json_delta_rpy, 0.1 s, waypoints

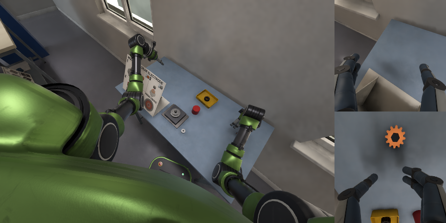R 573 -306 916, -1 3 -100, -90 45 2, 54, tips 0 -36 146, 12 35 147, -12 35 147. L 770 416 1080, 57 21 -80, 5 -97 -22, 126, tips 0 75 145, 12 -74 147, -12 -74 147. Camera 96 25 1647, 45 18 -87, 38 -93 0

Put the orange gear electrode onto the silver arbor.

{"right": {"position": {"x": -47.5, "y": -58.1, "z": -2.5}, "rotation": {"roll": -0.3, "pitch": 1.2, "yaw": -6.4}, "thumb": {"thumb_x": 0.0, "thumb_y": 0.2, "thumb_z": 0.2}, "index": {"index_x": 0.0, "index_y": 0.1, "index_z": -0.1}, "middle": {"middle_x": 0.0, "middle_y": 1.0, "middle_z": 0.9}}, "left": {"position": {"x": 0.5, "y": -0.2, "z": -0.7}}}
